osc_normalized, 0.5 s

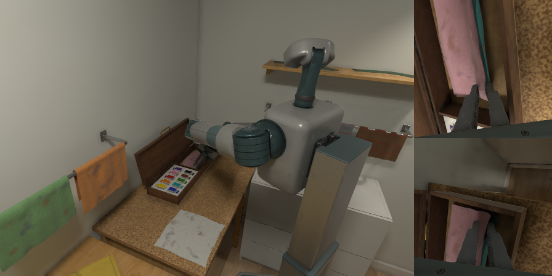R 804 -248 40, 44 22 -87, -78 -37 -50, 16. L 719 -74 40, 45 22 -87, -78 -37 -50, 16. Base. Camera -319 782 910, 66 -60 -44, -65 -75 4

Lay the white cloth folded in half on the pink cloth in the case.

[-0.080, -0.038, 0.118, 0.000, 0.000, 0.000, 0.74, -0.081, -0.039, 0.115, 0.000, 0.000, 0.000, 0.74, 0.000, 0.000, 0.000]
